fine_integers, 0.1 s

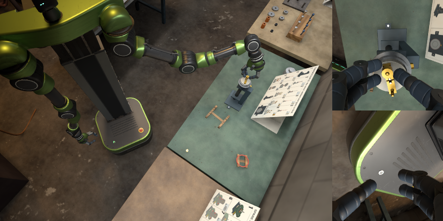R 100 -253 403, -4 54 -84, -72 57 40, 29, tips 0 -24 145, 12 23 147, -12 23 146. L 376 851 1024, 1 0 -100, 92 40 0, 16, tips 0 17 145, 12 -16 147, -12 -16 146. Base. Camera 788 142 2042, -37 15 -92, 41 91 -2
9972,-25251,40339,-11374,26163,7859,2937,0,-2384,14484,1151,2271,14651,-1151,2254,14630,37564,85052,102356,17205,26222,28,1570,0,1695,14540,1151,-1606,14683,-1152,-1562,14621,0,0,0

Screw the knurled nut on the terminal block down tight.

9980,-25249,40343,-11373,26164,7860,2889,0,-2388,14480,1151,2278,14647,-1151,2261,14625,37768,85141,102416,13647,28268,150,1551,0,1657,14543,1151,-1678,14617,-1151,-1510,14623,-1,17,2
